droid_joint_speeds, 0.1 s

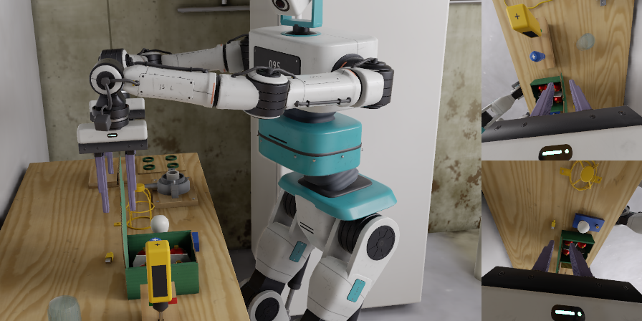R joints 80 35 -70 92 -93 85 -13, 527 -97 218, 12 32 -94, -93 37 0, 40. L joints 94 10 -81 36 85 -100 -85, 631 161 241, -1 0 -100, 93 -37 -1, 40. Torso joints 323. Base. Camera 1025 1291 744, -49 -81 -33, -86 52 -1

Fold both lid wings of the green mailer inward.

[0.00, 0.01, 0.00, 0.00, 0.00, 0.00, -0.01, 0.69, 0.00, -0.01, 0.00, -0.01, 0.00, 0.00, 0.00, 0.69, 0.000, 0.000, 0.000, 0.00]
